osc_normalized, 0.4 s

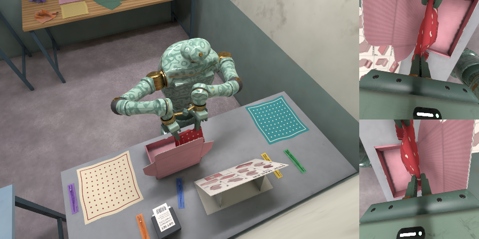R 537 -274 1086, 31 18 -93, 94 6 33, 11. L 527 -154 1084, 34 -16 -93, -94 -5 -33, 2. Base. Camera 1017 -471 2039, -50 22 -84, 39 92 1

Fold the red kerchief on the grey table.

[-0.072, 0.369, 0.058, -0.011, 0.121, 0.093, 0.89, -0.119, 0.364, 0.063, -0.013, 0.119, 0.080, 0.99, 0.000, 0.000, 0.000]
